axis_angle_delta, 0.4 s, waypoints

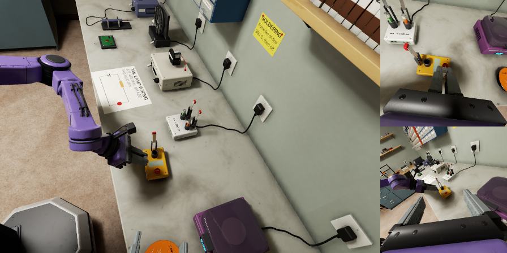R 503 -300 255, 42 86 -30, 85 -49 -21, 94. L 538 -20 117, 69 -13 -71, -18 -98 1, 12. Camera 447 -359 783, 35 50 -79, 91 -36 17

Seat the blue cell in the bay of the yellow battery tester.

right position: 0.0 0.0 0.0
left position: 4.5 4.7 -1.1; rotation: 0.00 0.00 1.00 2.7; gripper: 0.0
